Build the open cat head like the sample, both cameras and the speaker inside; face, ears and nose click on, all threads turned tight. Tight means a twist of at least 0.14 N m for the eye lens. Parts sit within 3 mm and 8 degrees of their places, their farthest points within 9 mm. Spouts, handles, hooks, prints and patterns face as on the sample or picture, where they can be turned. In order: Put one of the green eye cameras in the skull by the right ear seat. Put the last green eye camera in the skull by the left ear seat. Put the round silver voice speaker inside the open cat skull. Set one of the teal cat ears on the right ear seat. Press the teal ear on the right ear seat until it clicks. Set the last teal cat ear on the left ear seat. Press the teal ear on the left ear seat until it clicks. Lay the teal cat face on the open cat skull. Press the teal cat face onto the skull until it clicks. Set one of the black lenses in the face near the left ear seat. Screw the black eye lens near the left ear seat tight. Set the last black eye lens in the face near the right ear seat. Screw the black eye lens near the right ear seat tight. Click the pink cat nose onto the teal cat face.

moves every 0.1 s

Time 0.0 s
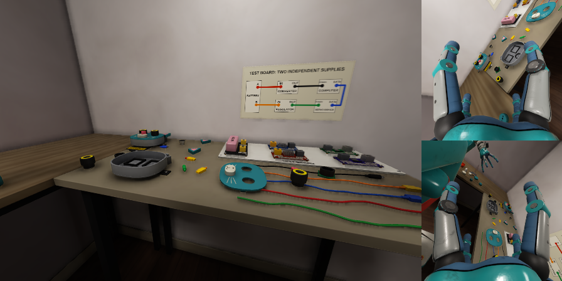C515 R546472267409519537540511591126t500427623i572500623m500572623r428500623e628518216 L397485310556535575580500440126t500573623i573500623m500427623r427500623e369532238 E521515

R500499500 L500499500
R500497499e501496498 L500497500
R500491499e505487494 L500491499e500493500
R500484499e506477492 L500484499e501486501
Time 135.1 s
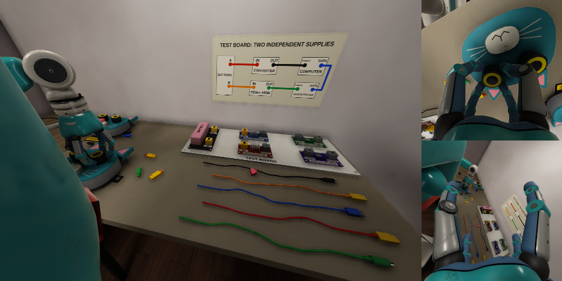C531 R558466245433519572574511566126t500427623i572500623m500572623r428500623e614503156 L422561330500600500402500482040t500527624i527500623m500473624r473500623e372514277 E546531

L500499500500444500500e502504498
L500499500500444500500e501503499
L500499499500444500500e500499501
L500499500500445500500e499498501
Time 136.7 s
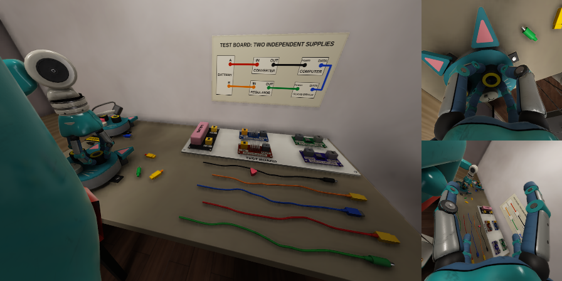C531 R558466245433519572574511566126t500427623i572500623m500572623r428500623e613503156 L422561330499600501600501506033t500523624i524500624m500476624r477500624e375518275 E546531

L499499499500537500500t500491496i489500495m500513494r511500495
L499499500500548500500t500486493i482500491m500521490r518500491
L500499500500553500500t500485493i480500490m500522489r520500490e487471512
L500499500500554500500
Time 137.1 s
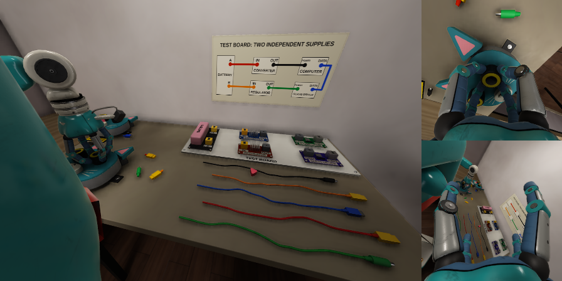C531 R558466245433519572574511566126t500427623i572500623m500572623r428500623e614503156 L422561330499600500583501444030t500521623i522500623m500477623r478500623e370509279 E546531

L500498500500553500500m500521490r519500491
L500498500501553500500
L500498500500554499500
L499498500500553499500
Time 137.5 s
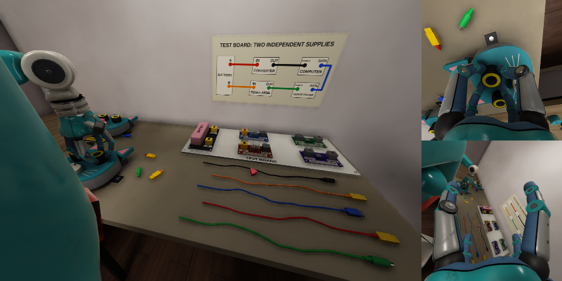C531 R558466245433519572574511566126t500427623i572500623m500572623r428500623e613503156 L422562330499600501528501404030t500521623i522500623m500477623r478500623e366498284 E546531

L500499500500553500500
L500499500501553500500
L500498500500553500500e499490505
L500498500500554500500e499495502
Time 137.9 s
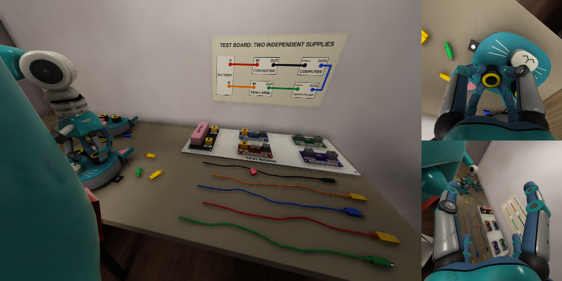C531 R558466245433519572574511566126t500427623i572500623m500572623r428500623e613503156 L422562330499600500443500418030t500521623i522500623m500477623r478500623e365490287 E546531

L500499500500554499500e500498501
L500499500500553499500e500501499
L500498500500553500500e500501500
L500498500501554500500e501502500
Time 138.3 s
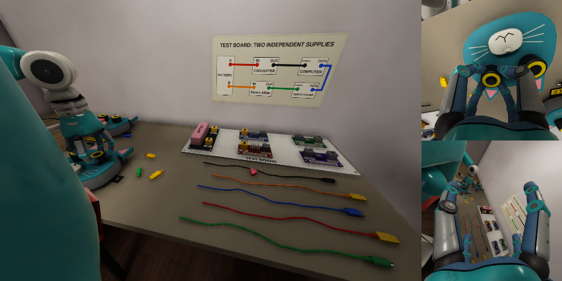C531 R558466245433519572574511566126t500427623i572500623m500572623r428500623e614503156 L422562330500600500402500482030t500521623i522500623m500477623r478500623e365489288 E546531

L500498499500553500500e500500500
L500499499500553500500e500500500
L500499500500553500500e500496503
L500499500500554499500e500498501
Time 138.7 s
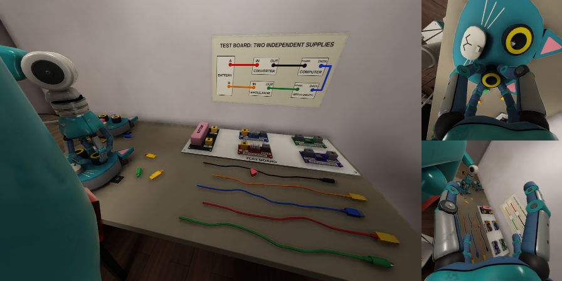C531 R558467245433519572574511566126t500427623i572500623m500572623r428500623e613503155 L422562330499600500418499557030t500521623i522500623m500477623r478500623e365489288 E546531

L500498499500554500500e500501500
L500498499500553500500e500501500
L500498499500554500500e500502499
L500499500500554499500e499494502
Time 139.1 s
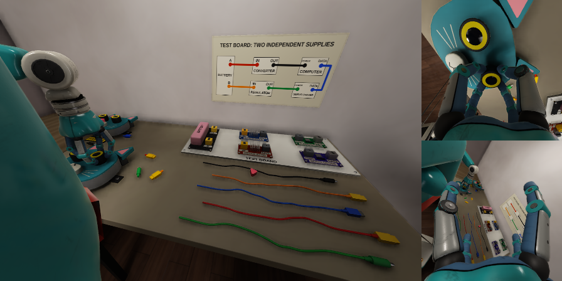C531 R558466245433519572574511566126t500427623i572500623m500572623r428500623e613503155 L422562330499600500484500599030t500521623i522500623m500478623r478500623e365489288 E546531

L500499499500553499500
L500498499500551500500
L500498499500544500500e501484509
L499499499500533500500
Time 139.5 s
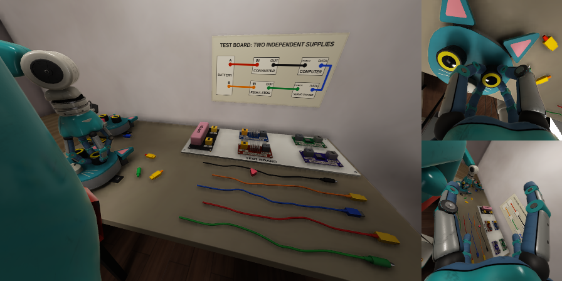C531 R558466245433519572574511566126t500427623i572500623m500572623r428500623e613503155 L422562330499600500554501584030t500521623i522500623m500478623r478500623e366482292 E546531

L499499500500518500500
hold
hold
hold
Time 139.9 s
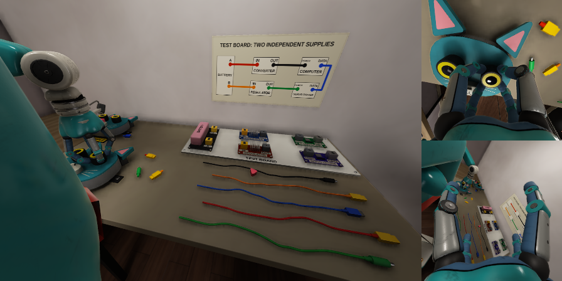C531 R558466245433519572574511566126t500427623i572500623m500572623r428500623e613503156 L422562330499600500567501574030t500521623i522500623m500477623r478500623e366481293 E546531

L500498499500498500500t500493497i490500496m500511496r510500496
L500498499500496500500t500499500i499500500m500501500r501500500
L500498500500494500500t500502500i501500500m500499500r499500500
L500499500500492500500t500503500i502500500m500498500r498500500
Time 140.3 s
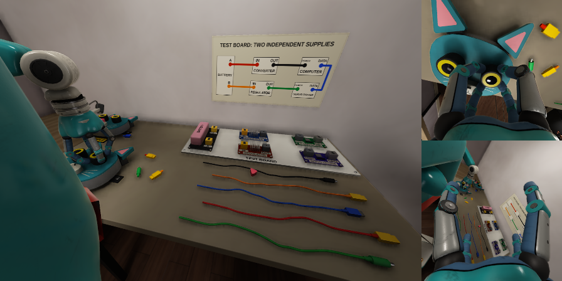C531 R558466245433519572574511566126t500427623i572500623m500572623r428500623e613503156 L422562330499600500563501578034t500523624i524500623m500476624r477500623e366481293 E546531

L500499500500484500500t500503499i503500499m500497499r497500499
L499499500500474500500t500503500i503500500m500497500r497500500
L499499500500462500500t500502500m500498500
L500499499500453500500e500522488
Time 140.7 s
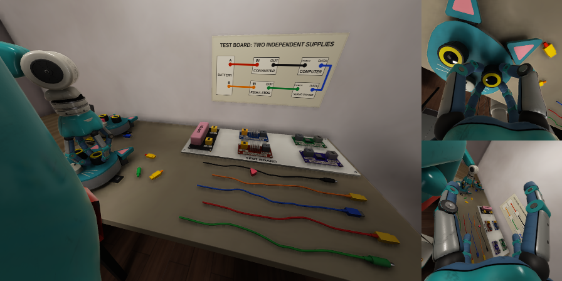C531 R558466245433519572574511566126t500427623i572500623m500572623r428500623e613503156 L422562330499600500530500595040t500526623i527500623m500473623r474500623e365485290 E546531

L500499499500449500500t500501500r499500500
L500499500500448500500
L500499500500448501500
L500499500500448501500e504525489
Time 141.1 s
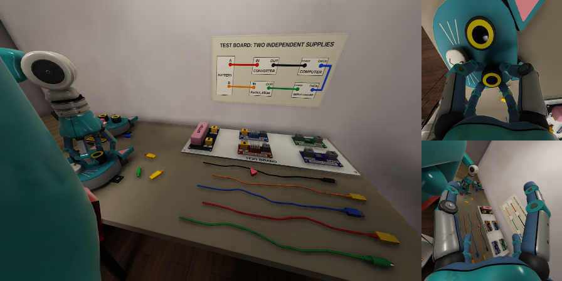C531 R558466245433519572574511566126t500427623i572500623m500572623r428500623e613503156 L422562330499600500455500589041t500527623i527500623m500473623r473500623e366495285 E546531

L500499500500448500500
L500499499500448500500
L500499500500448500500
L500499500500448500500e510527489
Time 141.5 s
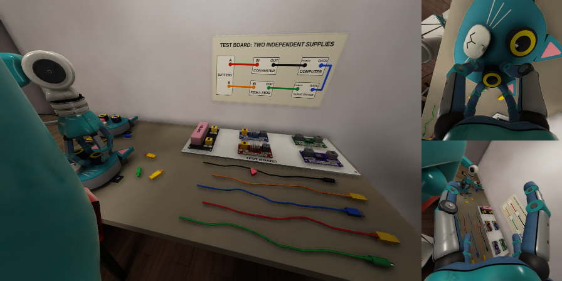C531 R558466245433519572574511566126t500427623i572500623m500572623r428500623e614503156 L422562330499600500405499533041t500527623i527500623m500473623r473500623e368505280 E546531

L500499500500448500500
L500499500500448500500
L500499500499448500500e507514494
L500499500499448500500e502504498
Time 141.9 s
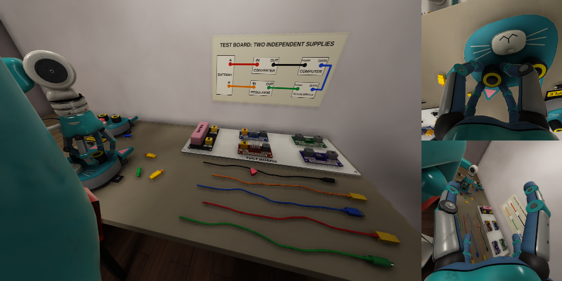C531 R558466245433519572574511566126t500427623i572500623m500572623r428500623e614503156 L422562330500600500409500457041t500527623i527500623m500473623r473500623e373515276 E546531

L499499500500447500500e502504498
L499499499500447500500e501503498
L500499499500448500500e500500500
L500499500500448500500e500498501
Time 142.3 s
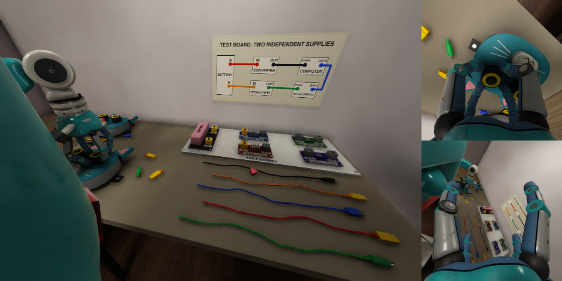C531 R558466245433519572574511566126t500427623i572500623m500572623r428500623e614503156 L422561330500600501466501406041t500527623i527500623m500473623r473500623e373515276 E546531

L500499500500448500500e501500501
L500499500500447500500e500499501
L500499500500447500500e499498501
L500499500500448500500e500499501
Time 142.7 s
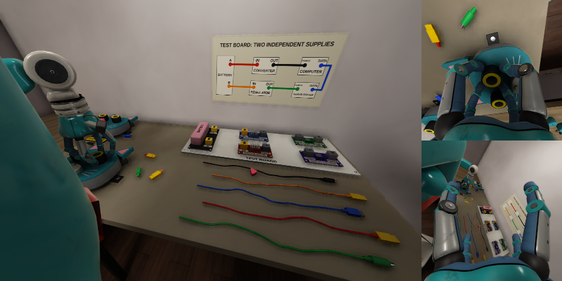C531 R558466245433519572574511566126t500427623i572500623m500572623r428500623e613503156 L422562330499600501542501409041t500527623i527500623m500473623r473500623e373515276 E546531

L500499500499448500500e500501500
L500499500499448500500e501502500
L499499500500447500500e501502499
L499499499500449500500t500496500i496500500m500505500r504500500e500501499
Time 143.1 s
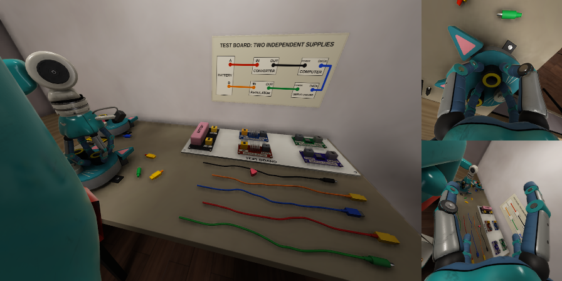C531 R558466245433519572574511566126t500427623i572500623m500572623r428500623e613503156 L422562330499600500593501464041t500527623i527500623m500473623r473500623e373516276 E546531

L500499499500457500500t500495500i495500500r505500500
L500499500500470500500t500495500i495500500m500506500r505500500
L500499500500494500500t500495500i495500500m500503500r505500500
L500499500500519500500t500499499i498500499m500502499r501500499
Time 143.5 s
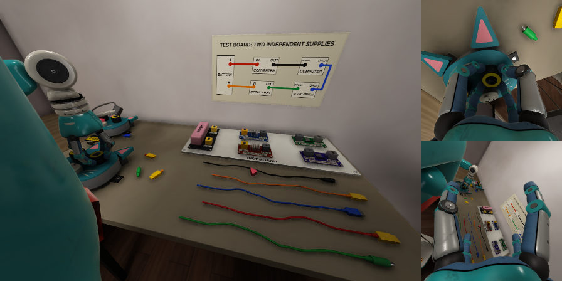C531 R558466245433519572574511566126t500427623i572500623m500572623r428500623e614503156 L422561330499600500600501505033t500523624i524500624m500476624r477500624e375518275 E546531

L500499500500538500500t500493497i489500496m500512495r510500496e488478508
L499499500500548500500t500487493i480500490m500521489r519500490
L500499500500552500500t500482491i475500486m500526486r525500487
L500498500501553500500t500483492i476500487m500525487r524500488
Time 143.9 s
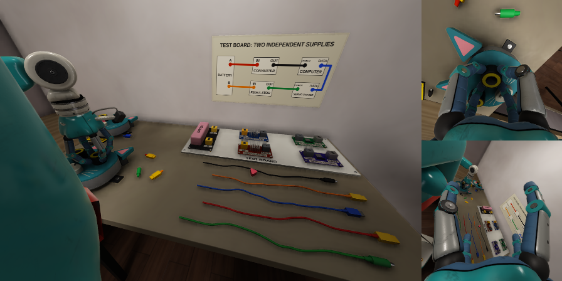C531 R558466245433519572574511566126t500427623i572500623m500572623r428500623e613503156 L422562330499600500582501443030t500521622i522500623m500478623r478500622e370508279 E546531

L500498499500553499500r523500488
L500498500500554500500
L500499500500554500500
L500499500500553499500
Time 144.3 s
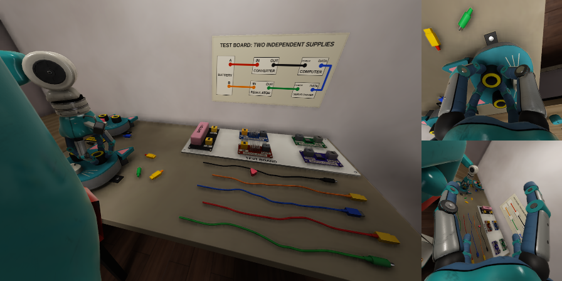C531 R558466245433519572574511566126t500427623i572500623m500572623r428500623e613503156 L422562330499600501517501402030t500521623i522500623m500478623r479500622e366498284 E546531

L500498500500553499500
L500498500501553500500
L500498500501553500500e499489505
L500498500500553500500e500500500
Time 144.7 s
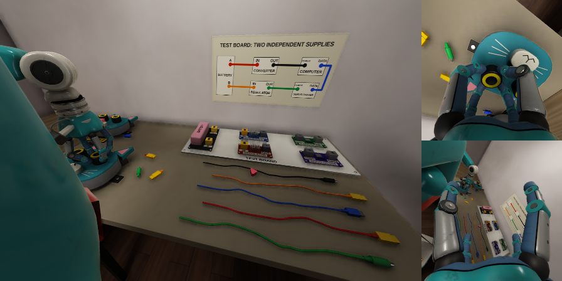C531 R558466245433519572574511566126t500427623i572500623m500572623r428500623e613503156 L422562330499600501442500419030t500521623i522500623m500478623r479500622e365489288 E546531

L500498500500553500500e500499501
L500499500500554500500e500501500
L500499499500554500500e500497502
L500499499500554500500e500500500
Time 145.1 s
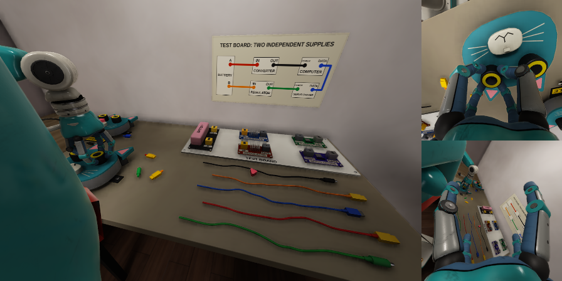C531 R558466245433519572574511566126t500427623i572500623m500572623r428500623e614503156 L422562330499600500403499474030t500521623i522500623m500478623r479500622e365489288 E546531

L500498500500553500500e500499501
L500498500500553499500e500499500
L500498499500554500500e500500500
L500499499500553500500e500499501
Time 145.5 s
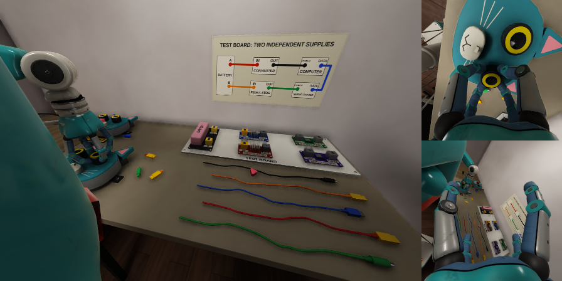C531 R558466245433519572574511566126t500427623i572500623m500572623r428500623e614503156 L422562330499600500419499559030t500521623i522500623m500478623r479500622e365489288 E546531

L500499500500553500500e500498502
L500499500500554500500e500498502
L500498499500554500500e500502499
L500498499500553500500e500500500
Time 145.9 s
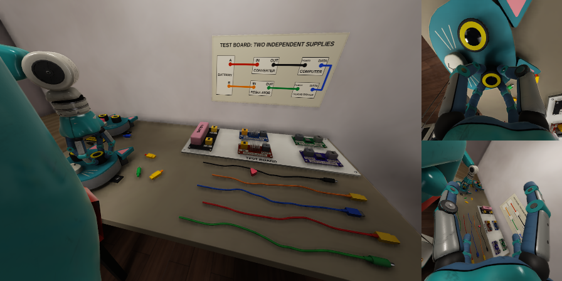C531 R558466245433519572574511566126t500427623i572500623m500572623r428500623e614503156 L422562330499600500485500599030t500521623i522500623m500478623r479500622e365489289 E546531

L500498500500554499500e500501499
L499499500500552500500
L499499500500544500500
L500498499500532500500
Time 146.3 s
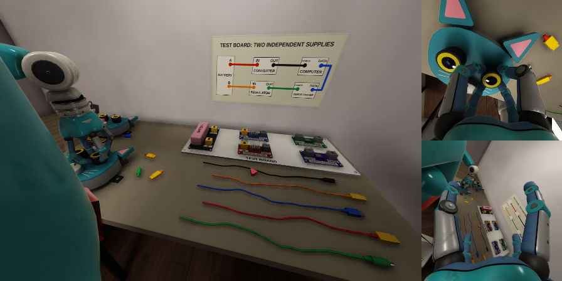C531 R558466245433519572574511566126t500427623i572500623m500572623r428500623e614503156 L422562330499600500550500587030t500521623i522500623m500478623r479500622e366485291 E546531

L500498499500518500500
hold
hold
hold
hold
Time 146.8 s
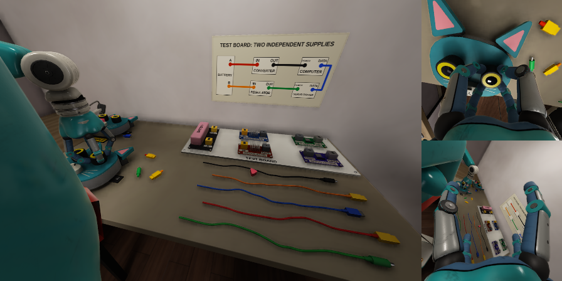C531 R558466245433519572574511566126t500427623i572500623m500572623r428500623e613503156 L422562330499600500568501574030t500521623i522500623m500478623r479500622e366483291 E546531

hold
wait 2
L500498499500499500500t500492497i487500495m500513495r512500495
L500498499500496500500t500501500i499500500m500501500r501500500
L499498500500495500500t500501500i501500500m500499500r499500500
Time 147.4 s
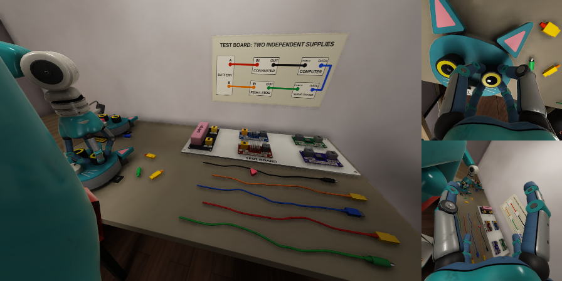C531 R558466245433519572574511566126t500427623i572500623m500572623r428500623e613503156 L422562330499600500565501576033t500523623i523500623m500477623r477500623e366484291 E546531

L500498500500492500500t500502500i502500500m500498500r498500500e499506496
L500498500500484500500t500503499i503500499m500497499r497500499
L500499499500475500500
L500499500500464500500t500501500
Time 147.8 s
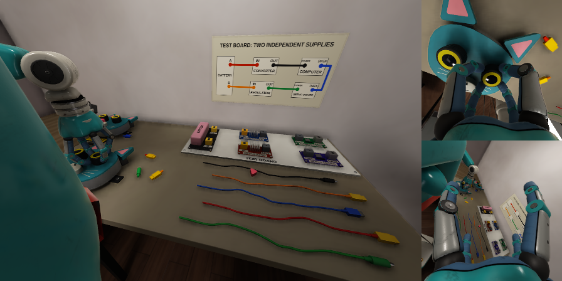C531 R558467245433519572574511566126t500427623i572500623m500572623r428500623e613503156 L422562330499600500540500592038t500526622i526500623m500474623r475500622e365487289 E546531

L500499500500454500500t500501500i501500500r498500500
L499499500500450500500t500501501r499500501e502524487
L499499500500448500500i501500501m500499501r499500501
L500499500500449500500
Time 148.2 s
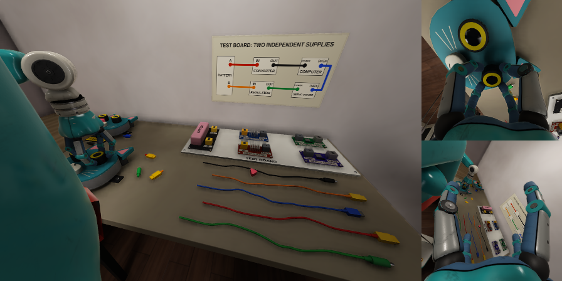C531 R558467245433519572574511566126t500427623i572500623m500572623r428500623e613503156 L422562330499600500468500595041t500527623i527500623m500473623r473500623e366496284 E546531

L500499500500448500500e506525489
L500499499499448500500
L500499499499449500500
L500499500500449501500e510526490
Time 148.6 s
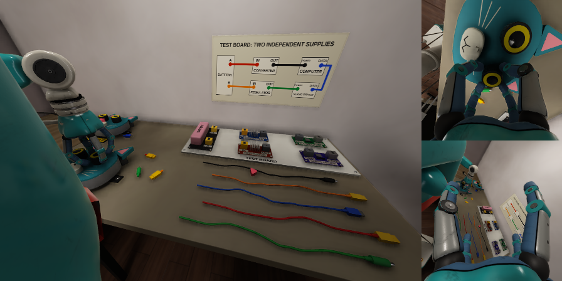C531 R558466245433519572574511566126t500427623i572500623m500572623r428500623e614503156 L422562330500600500411500546041t500527623i528500623m500473624r473500623e369506280 E546531

L500499500500448501500
L500499500500449500500
L500499500500451500500t500496500i495500500m500505500r504500500e506511495
L500499500500458500500t500495500i494500500m500506500r505500500
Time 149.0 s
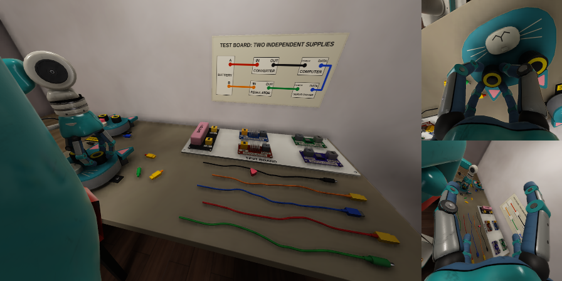C531 R558466245433519572574511566126t500427623i572500623m500572623r428500623e613503156 L422562330500600500403500474037t500525623i526500624m500475624r475500623e373515276 E546531

L499499500500471500500t500495500i494500500m500506500r505500500e500500500
L500499500500494500500t500499500i494500500m500506500r501500500e493487505
L500499499500517500500t500496498i494500497m500506497r505500498
L500500500500536500500t500489495i485500493m500516492r515500493
